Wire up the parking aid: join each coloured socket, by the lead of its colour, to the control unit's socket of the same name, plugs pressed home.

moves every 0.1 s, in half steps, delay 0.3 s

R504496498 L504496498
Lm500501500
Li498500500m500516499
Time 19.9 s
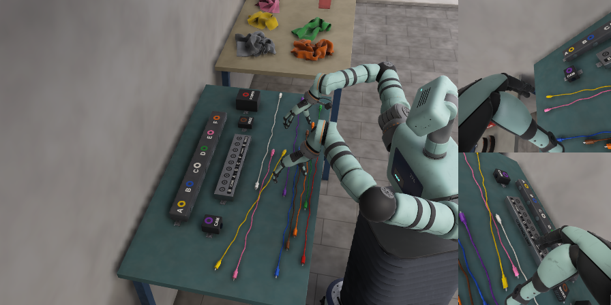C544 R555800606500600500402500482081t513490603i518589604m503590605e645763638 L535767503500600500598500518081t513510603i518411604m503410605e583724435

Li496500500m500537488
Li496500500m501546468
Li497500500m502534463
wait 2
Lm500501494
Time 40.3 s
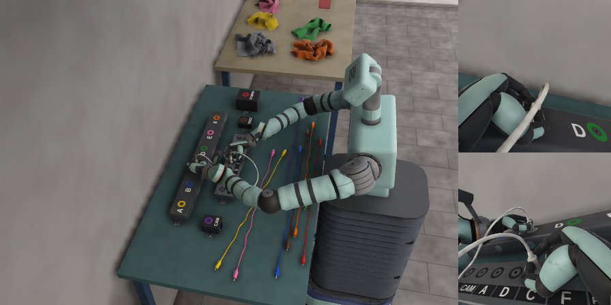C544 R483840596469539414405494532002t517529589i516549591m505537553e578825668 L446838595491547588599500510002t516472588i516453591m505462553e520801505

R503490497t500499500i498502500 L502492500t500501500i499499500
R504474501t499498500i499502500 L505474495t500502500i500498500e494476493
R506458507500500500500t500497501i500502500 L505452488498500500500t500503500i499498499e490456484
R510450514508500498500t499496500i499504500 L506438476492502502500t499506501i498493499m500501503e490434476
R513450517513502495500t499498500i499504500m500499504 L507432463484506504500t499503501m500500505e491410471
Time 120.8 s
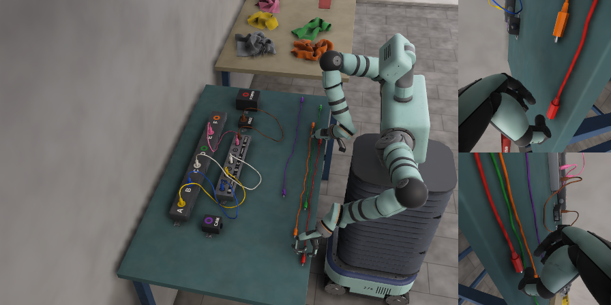C544 R586845632512581557403498524012t514523590i515557591m506537562e590748641 L548845477484582445597503477012t514478590i514444592m506463562e622754471

hold
R501498504 L502498501
R499498504
L502496501
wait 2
R503514503498498500500e494520499 L503512503498502499500
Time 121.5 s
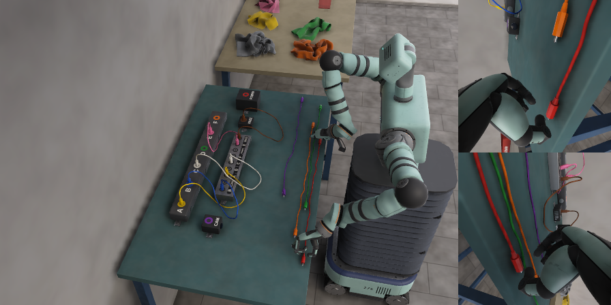C544 R586845632512582557403498524012t514523590i515557591m506537562e590748641 L548845477485582445597503477012t514478590i514444592m506463562e622754470

R503532505499494502500e485536499 L503530503498504499500
R503534503 L503534503500504500500
R502530501 L502528501
R502516501 L502514501
hold
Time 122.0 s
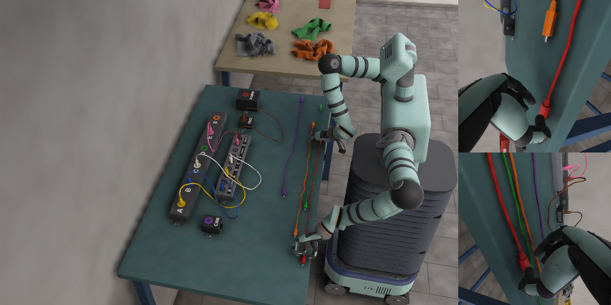C544 R586850633510582556402497522012t514523590i515557591m506537562e588751641 L548850477484582445597502475012t514478590i514444592m506463562e618755470

hold
Rt501499501 Lt501500501
Rt501502501i500498501 L502498501t501498501i500503500
R502496500t501504501i500496501 L502496501t501496500i501505500
R502494500 L503494503t501496500
R502494501i501495500 L500494502i501505500
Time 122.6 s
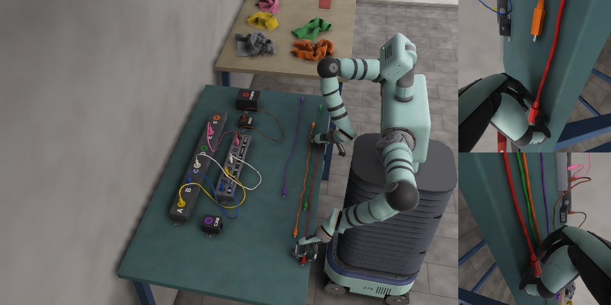C544 R586853633510582556402497522011t513523590i514557591m506537562e587755640 L548853477484582445597502475012t514478590i514443591m506463562e616757470

Rt501502500i501494500 Lt500498500i500505500
Ri501495500 L502492501t500498500i500505500
R502494501t500499499i500497498 L505492503t500499499i500502499
R502490501t500506496i501492495m500500498 L505488503t501493496i502507495m500500498
R502484500t502513492i503488491m500500497 L502482501t502487492i503513491m500500497
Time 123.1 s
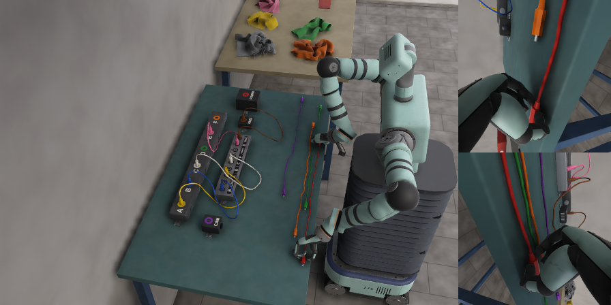C544 R586852633510582556402497522005t514527591i515551592m506537562e588754640 L548852477484582445597502475005t514474590i515450592m506463562e616757470

R501474498t502515492i503487492 L501474504t502486492i503513491
R501470498t502516492i503485491m500500497 L503470505t502484492i503515491m500500497
R501480498 L503478505t502485493
Rm500500497 L503490503m500500497
Rt502516491
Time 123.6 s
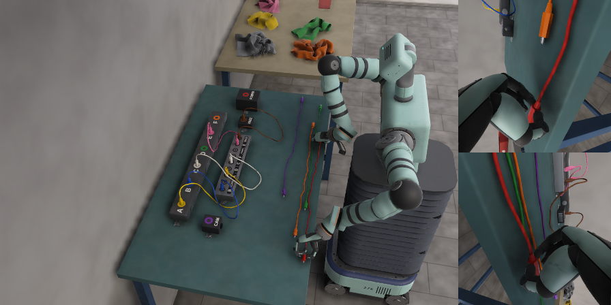C544 R586849632510582556402497522004t515527590i515549591m506537560e588751640 L548849478484582445597502475002t515472589i515451591m506463560e619756470

hold
Rm500500498 Lm500500498
hold
R505496503
Rm500500498 Lm500500498
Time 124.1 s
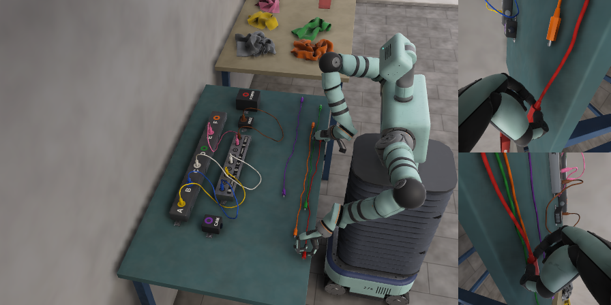C544 R585847632510582556402497522003t515527590i516549592m506537556e589749641 L548847478484582445597502475002t515472589i515452591m506463556e620755470

hold
hold
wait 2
R498484511496500501500 L503484520504500499500
R493470522493502504500 L506470542510500498500
R490460535487504505500e507466564 L506458560517500496500
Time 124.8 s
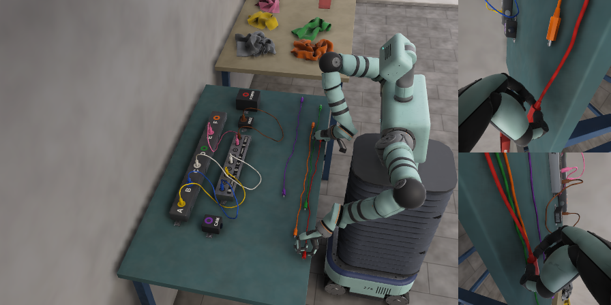C544 R586847632510582556402497522003t515527590i516549592m506537553e589749641 L549847478484582445597502475002t515472589i515452591m506463553e620755470

R484454543483504508500e511464586 L502450574524500496500
R473448548482504511500e519464602 L493446582526500496500
R465446552480506511500e529468612 L485446584527498493500
R460450555480506509500e540474620 L480450585527498493500
R457454558480506509500 L476454588528500495500
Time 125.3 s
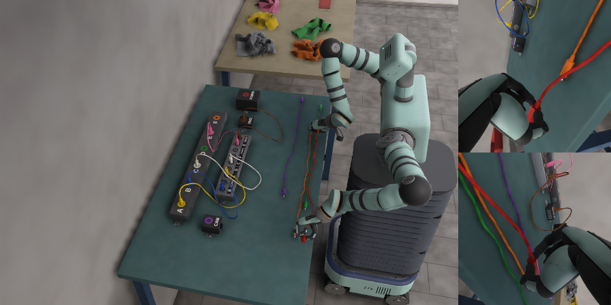C544 R582837640507588547403495525003t515527590i516549592m506537553e591742655 L549838493486590458597503475002t515472589i515452591m506463553e624752471

R457458558478508512500 L479460592530500495500
R458464558475508514500 L482466593532500494500
R466470556475508514500 L482472595534498494500
R472474554475506514500 L478474596535498493500
R472476552475506514500 L471476593533500492500
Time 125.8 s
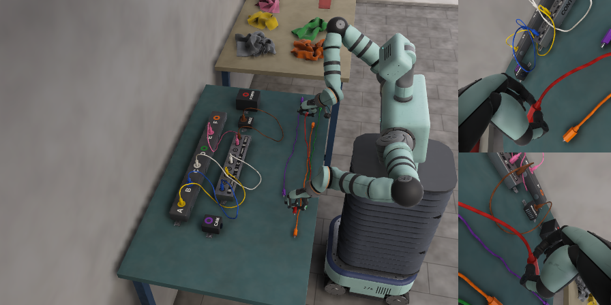C544 R569825654500596527406492532003t515527590i516549592m506537553e603736687 L543826518492598483597503477002t515472589i515452591m506463553e618753471

R470478553474508512500 L467478591532500494500
R462478555474508512500 L462480590530500495500
R454478557475508514500 L460480588530498495500e429514532
R448478558475506514500 L458480589530498495500e431510537
R446478558474506512500 L458480589530500495500
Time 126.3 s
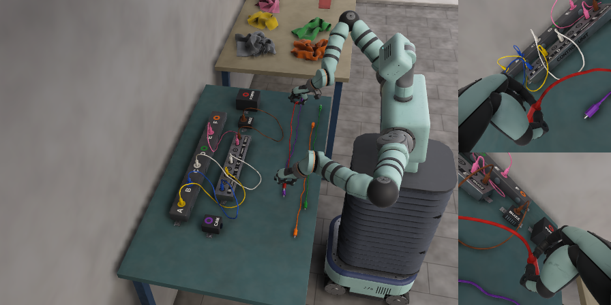C544 R560819668490599502410490541003t515527590i516549592m506537553e620741710 L535820545499599514598503479002t515472589i515452591m506463553e602758474

R444476559474508512500 L460480588530500495500
R444476557475508514500 L460480588530498495500
R441480554475508514500 L458480589530498497500
R439486552475508514500e490510500 L457482587532498496500
R436488549475508514500e478510495 L455484585532498494500
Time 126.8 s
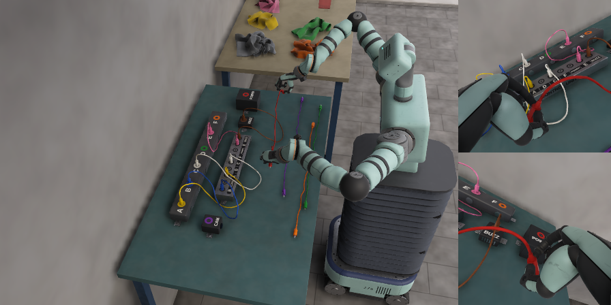C544 R544814683478595479414491550003t515527590i516549592m506537553e632747720 L523815570506591540598502481002t515472589i515452591m506463553e584762484

R433490545475508514500e468520494 L451488584530498495500
R432496541475506514500 L444492582530498497500i504515490m500499499
R429500538474506512500 L438494577530498497500
R429502536474508512500 L436500573530498495500
R430506534474508512500 L433506570530498495500
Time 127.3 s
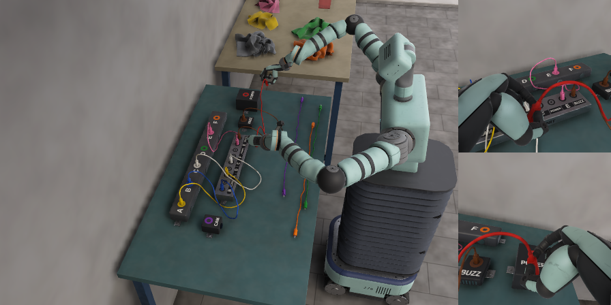C544 R525811697464584459419493558003t515527590i516549592m506537553e629751720 L510811596510576564598501483002t515472589i515452591m506463553e569769499

R435518530476508512500 L437526563530498497500
R447532525479508513500 L445548555530498497500
R465542517480506511500 L463568534528496497500
R483544508485504508500 L484578510524496496500
R496542501491504504500 L497572497516498498500
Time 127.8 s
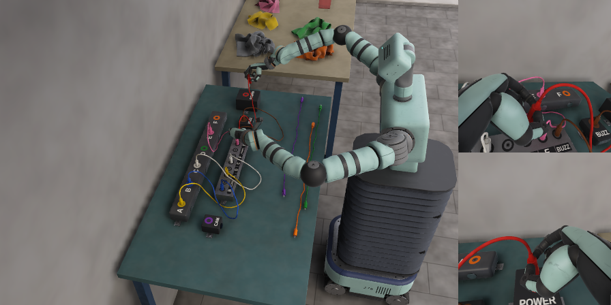C544 R506813706452568444423499564003t515527590i516549592m506537553e617762717 L492814616514555583599500483003t515472589i515452591m506462552e559782519

R501536494497502503500 L502558493508498500500
R502530493 L503542495
R503522495 L503530497
R503510497 L504516499
R503502497 L504502499
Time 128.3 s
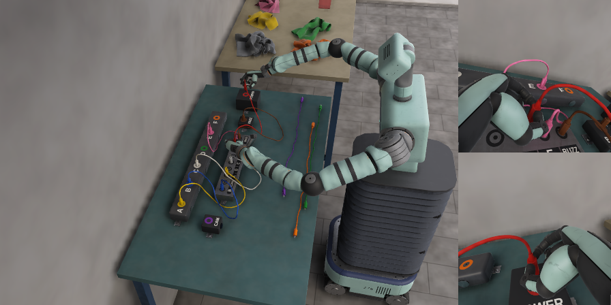C544 R501825709447560440425501566003t515527590i516549592m506537553e614779717 L488832620514541590599500484003t515472589i515452591m506462552e562807529

hold
hold
hold
hold
R503494495
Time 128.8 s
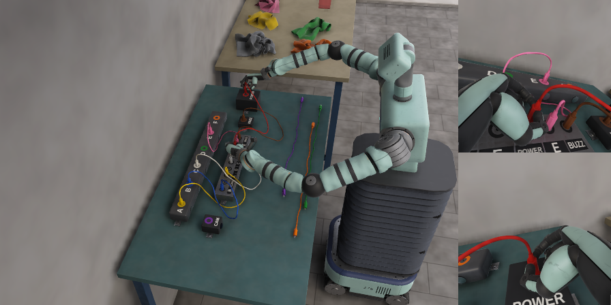C544 R501828709447560440425501566003t515527590i516549592m506537553e613781716 L488836620514541590599500485003t515472589i515452591m506462552e563810530

R502494491 L503496497
hold
hold
hold
Lt501486493
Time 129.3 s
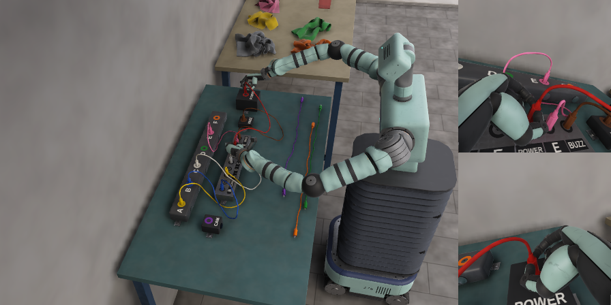C544 R501828708447560440425501566003t515527590i516549592m506537553e613781716 L488836619514541590599500485003t515472589i515452591m506462552e563810530

L503496497502500500500
R505498497501500504500 L503498497504500501500
R508500498502500508500 L501504498507500502500
R508504498501500506500 L502508500
R503508497499500504500 L504508499
R503506495493500506500 L503504497
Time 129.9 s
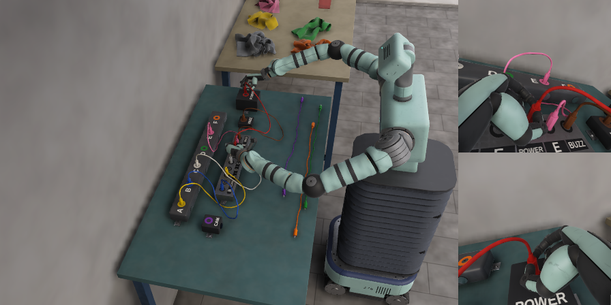C544 R501828708447560440425501566003t515527590i516549592m506537553e613781716 L488836619514540591599500485003t514472589i515452591m506462552e564812531

R503504497490500509500 L503502497
R503504497486498512500 L502502500
R503504497487500514500 L502502500498500500500
R502504500492500508500 L502502500
R501504498497500503500 L502504500
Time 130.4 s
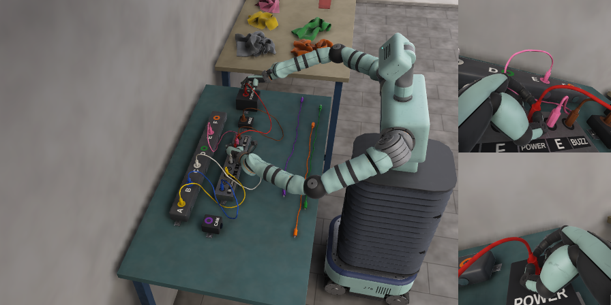C544 R502829708443554438425498566003t515528590i516549592m506537553e615788717 L489838619514538592599501485003t514472589i515452591m506462552e565815532

R501504496
hold
hold
hold
R501504496t501516491i502484489m500501499 L502504500t502485493i504516488
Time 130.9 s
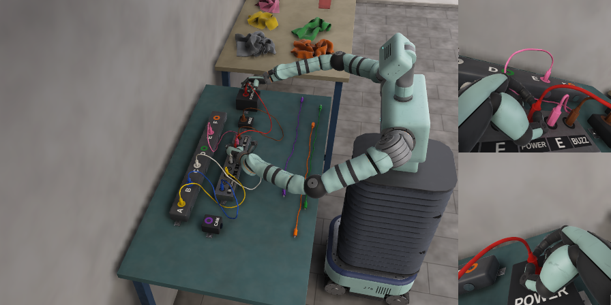C544 R502830708440546434425497566003t516528590i516549592m506537553e618797717 L489838619513539591599502485003t514472589i515452591m506462552e565815533

R499508494 L500506500
R499512494 L500510500
R499516496 L502514500
R500518498 L502518500
R501520498 L500518500
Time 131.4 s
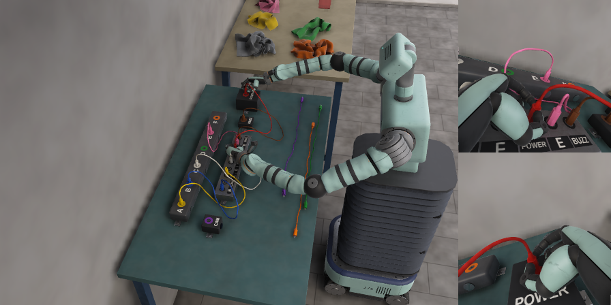C544 R502830708440545434425497566003t516528590i517549591m506538552e617797716 L488839619513539591599502485003t515472589i515452591m506462552e565815533

L500512500
hold
hold
R501502496t500508496i501491495 L501504498t500492497i502509495
R503496495500500500500t500499500i500499500 L503496497502500500500t499500500i500501500
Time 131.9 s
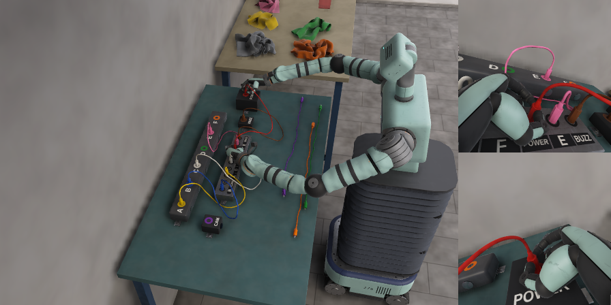C544 R502832708440545434425497566003t517528589i517549591m506538552e617800715 L488840619513539591599502485002t515472589i515452591m506462552e565816535

R503494495i500501500 L504494499t500501500i500499500
R503488495t500498500i499502500 L504490499t500501500i499498500
R508472498t500498500i500502500 L504472493t500502500i499498500
R511454503t500497500i500502500 L503452487498500500500t500503500i500498500
R517444510507498496500t499496501i498505500m500499504 L501440477492500502500t500504500i500497500e481444465
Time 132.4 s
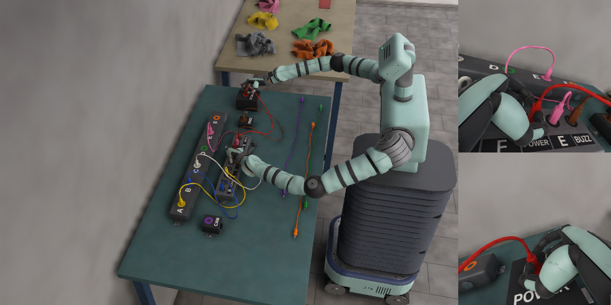C544 R502832708440545434425497567005t517527589i518550592m506538552e617798716 L488840619513538591599502485005t515473589i516450591m506462552e565816533

R522442515515496492500t498498501m500498506 L500436467484500504500t499502500i499495500m500501504
R531444525522496488500t498499501i498503500m500499507e514430515 L499428453475502506500t499501501m500502506
R539446534527494485500i498501500m499500505e518430514 L498426441468502506500m500501507
R551456533529494485500m499500504 L501430430466500506500m499500505
R563468522531494482500 L512438423465500507500m499500504
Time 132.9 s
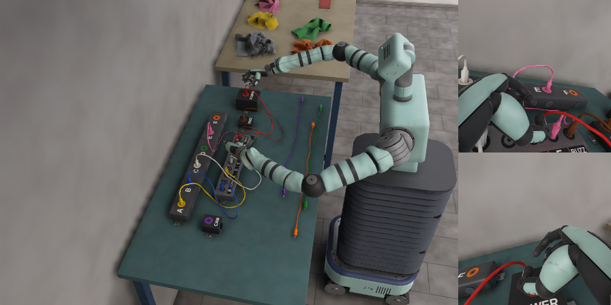C544 R505820711443552437424495565011t516523590i516556592m506536557e620786720 L488827613512546588599503485011t515477589i515445591m506463554e562804524

R568478494531492482500 L528456419463502507500
R570486464531492482500 L541474416463502507500
R565494447531494482500 L549488416465500507500
R561500440531494482500 L554496419465500507500
R559506438531492482500 L555504421464502505500
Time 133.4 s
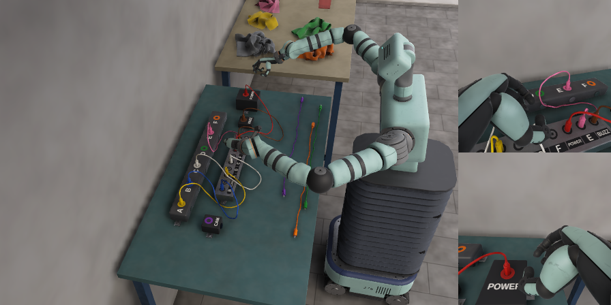C544 R521812716456576452419489558011t515523590i514556592m505536562e631766725 L491813593508573568599504483011t514478590i514444591m505464562e563780509

R558510441531492482500 L555508423462502505500
R558514441531492482500 L555514423462502505500
R558518441531492482500 L555520423464502505500
R556522441531492482500 L556522425464502505500
R556524441531492482500e474486488 L554524425462502505500
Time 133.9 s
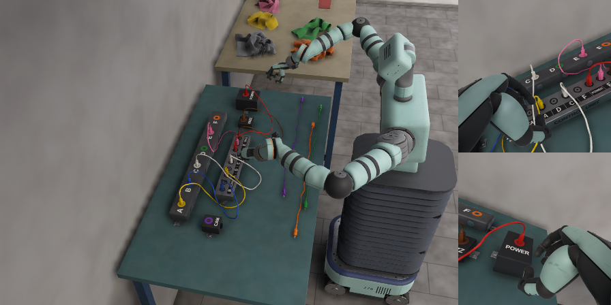C544 R538814702471592475414486550011t515523590i514556592m505536562e639758726 L504814569502592540598505483011t514478590i514444591m505464562e574768493

R556524443531492482500e468486485 L554526425462502505500
R556524443531494482500 L553526423462502505500
R556524443531494482500 L554526425465502507500
R557524445531494482500 L554528425465502507500
R555524445531494482500 L554526425462500505500
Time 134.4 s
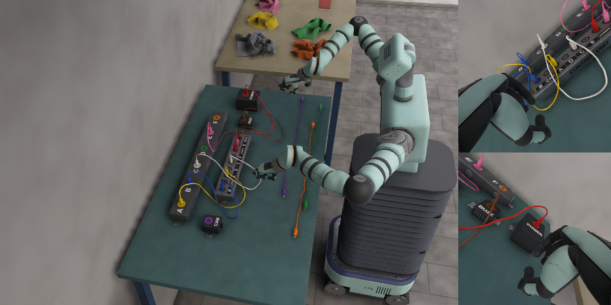C544 R554821688487599503409487540011t515523590i514556592m505536562e635755724 L519821547496600507598505480011t514478590i514444591m505464562e587763482

R550526444531494482500 L554526425462500505500
R547528447531494482500 L552528426464502505500
R543532450531494482500 L550532428464500505500
R544538454531494482500 L546536435466500506500
R543542459527494485500 L538542445468500506500
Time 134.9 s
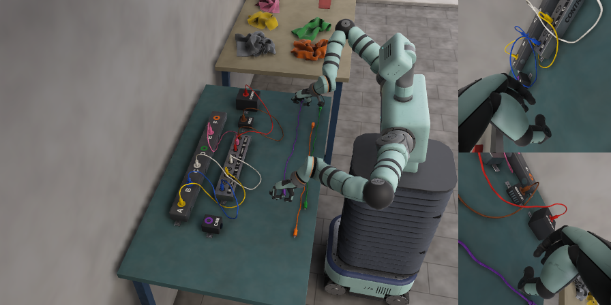C544 R567828675500596528406491532011t515523590i514556592m505536562e619754715 L531828527490597476598505478011t514478590i514444591m505464562e600760475

R538540470522494488500 L529544460474500504500
R528536481517496492500 L521542474482500502500
R522532488 L515534486490500502500
R517526492501500498500 L511524493496500501500
R510514498 L508512498
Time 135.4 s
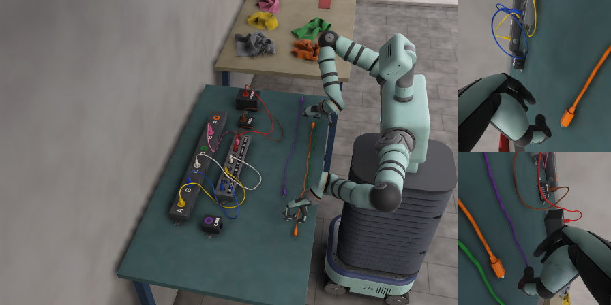C544 R580839663511583555403496524011t515523590i514556592m505536562e597755693 L542840508485584448597503477011t514478590i514444591m505464562e605761473

hold
hold
hold
hold
hold
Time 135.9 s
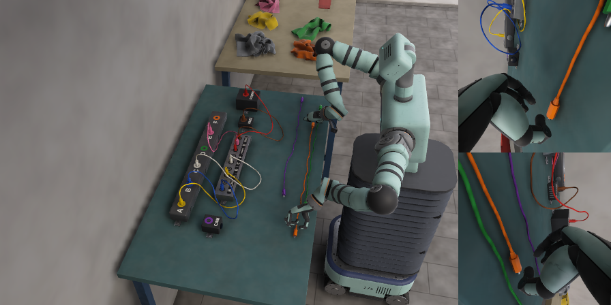C544 R582844662512582556403497524011t515523590i514556592m505536562e592759687 L544845507484582445597503477011t514478590i514444591m505464562e603764473

R503500503 L500498502
R501500506 L501498504
hold
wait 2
R502516500500502500500 L504512501498502500500
R500532502500506500500 L506528501
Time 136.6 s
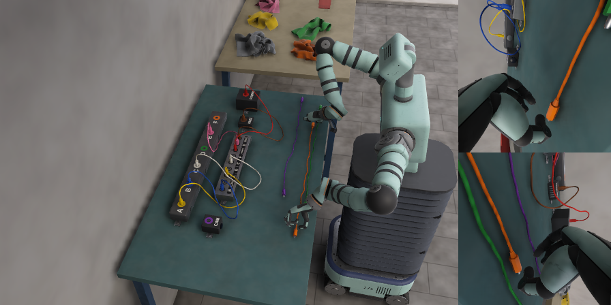C544 R582844663512582556403498524011t515523590i514556592m505536562e592759688 L544845507485582445597503477011t514478590i514444591m505464562e602764473

R499536502 L504532499500502500500
R500532502 L502528501e481514507
R502516501 L502514501
hold
R502500501
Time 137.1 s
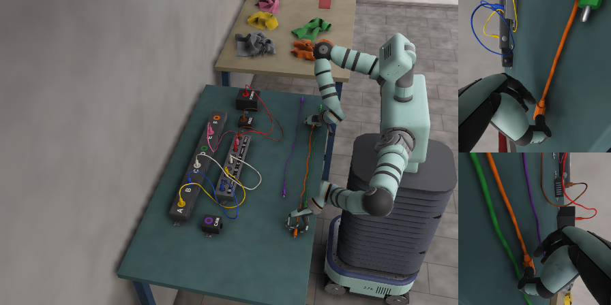C544 R581851663514582556404498527011t515523590i514556592m505536562e591764686 L544851507484582445597502475011t514478590i514444591m505464562e600767473

L502498501
Rt501502501i501497500 Lt501498501i500502501
R502498501t501504501i501495500 L503496503t501496501i501504501
R502496501 L503494503i501505500
Rt501504500i500495500 Lt501497500i501506500
Ri500495500 L500496500i500505500
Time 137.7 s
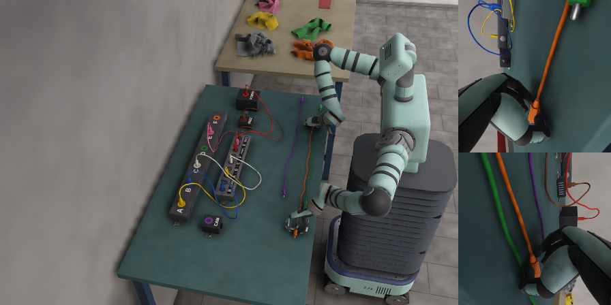C544 R581852662513582556404498527010t514523590i515555592m505536562e590766686 L544852507484582445597503475010t514476590i514444592m505464562e599768474

Ri500495500 Lt500498500
R502494501t501502498i501496498 L502494501t500497498i501505497
R502488501t501509495i502490494m500501498 L502486501t501492495i502509494m500500498
R502478501t502516492i503485490m501500497 L502476501t500495497i501506496m501500497
R502464500t502517491i503484490 L503464503t501493497i501508497
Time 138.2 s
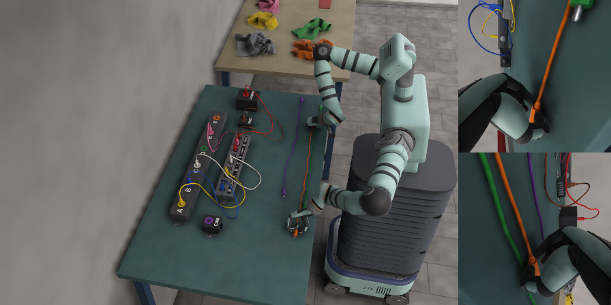C544 R581852662513582556404498526004t514526591i515549593m505536562e590766686 L544852507484582445597503475004t515473591i515450592m505464562e599768474

R501452498t502515492i503486491m500500497 L505452505m500500497
R501448496t501510496i501490495 L506446507
R501448496t501506497i501493496m500500497 L503446505m500500497
R501458498 L501458504
R502472500t501507497m500500497 L503472503
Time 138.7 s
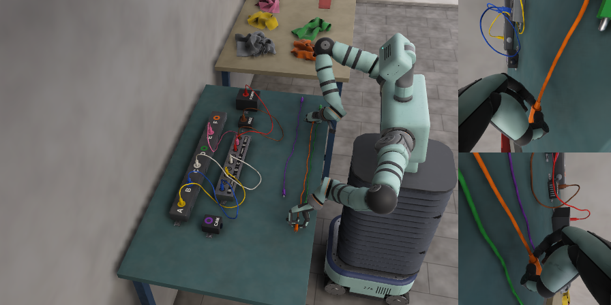C544 R581844662513582556404498526002t515528590i516548591m505536558e592759686 L545844508484582445597503475003t515473590i515451592m505464558e602764473

R502486501 L503484503m500500498
hold
hold
Rm500501499 Lm500499499
L502496500 B502503500
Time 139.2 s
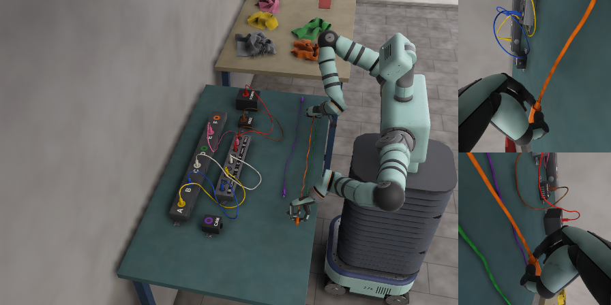C544 R581836661513582556404498526003t515527590i516548592m505536554e595751687 L545836509484582445597503475003t515473590i515451592m506464555e607760472

B509513500
R500498498 B517526499
B524537499
B528542499
B529543500
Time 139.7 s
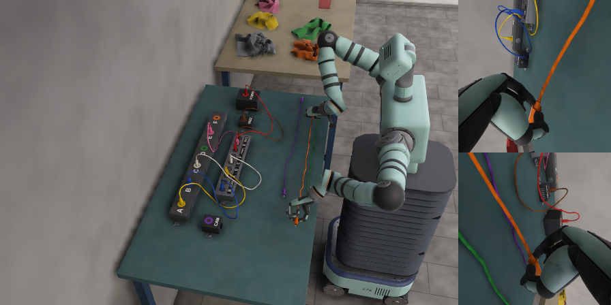C544 R580836660513582556404497526003t515527590i516548592m505537553e592751685 L544835508483582445597503475003t515473590i515451592m506463553e605760470

B525538500
B518528499
B510514499
hold
L509490510
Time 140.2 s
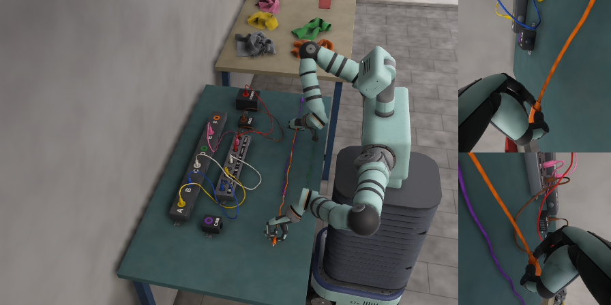C544 R558836640514581556404498527003t515527590i516548592m505537553e574751667 L521837487484582446597502475003t515473590i515451592m506463553e586760453

hold
hold
R494498493500500500500
hold
hold
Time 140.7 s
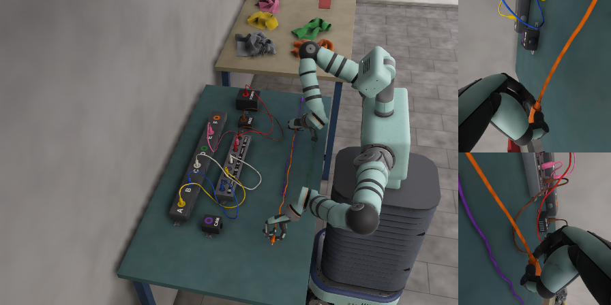C544 R558836640513582556404497527003t515527590i516548592m505537553e571751665 L521835488483582445597503475003t515473590i515451592m506463553e582759450

hold
hold
hold
hold
R487484507497500503500 L488492519504500499500
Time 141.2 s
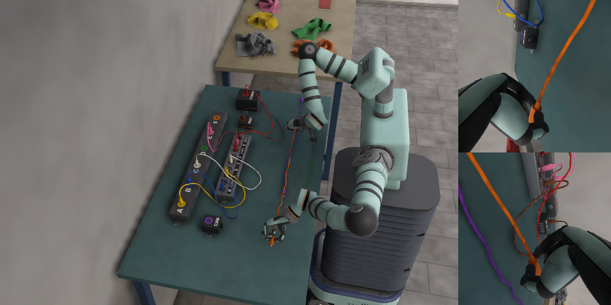C544 R557836639513582556404498527003t515527590i516548592m505537553e571751665 L520836487484582445597503475003t515473590i515451592m506463553e582760450

R473468517491502504500 L477486541508500498500
R465456525482504509500 L467480558512500497500
R462450530477506514500 L465476573518500498500
R461448532473506517500t500508497i501492495 L478470584524500496500
R460450531471506517500t500507497i501492496 L492466591530498495500i502508495m500499499
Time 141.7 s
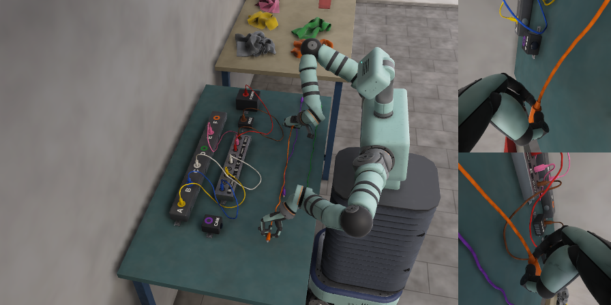C544 R553832641512585551404497528003t515527590i516548592m505537553e574749670 L516835492485584449597502475003t515473590i515451592m506463553e579761451

R456452530471506517500t501508497 L500466593532498494500t500491496i502510494
R450456531471506517500t501507497 L505468594533500494500t501489495i502511493
R444460530469508518500t501508497i502491495 L507468595533500494500t501488494i502513492
R440462531469508518500t501510496i502490494 L511470594533498492500t502486493i503514491e459498533
R436468532471506517500t501512495i502488493 L513472594535498491500t502485492i501515490
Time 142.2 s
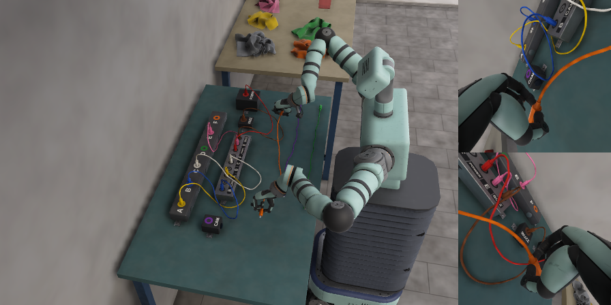C544 R541820648502596529407491535003t514527590i515548592m505537553e591748689 L512828514489594468597503477004t515473590i516451592m505462553e567763457

R434474531471506517500t502513494i503487492 L515472593535500493500
R433480527469506518500t502514493i502486491 L512472592535500493500i503515490
R430488526469506518500t503516492i502485489 L506472591535500493500
R428496524471506517500 L496474594533498494500
R427500522471508517500 L486474594533498494500
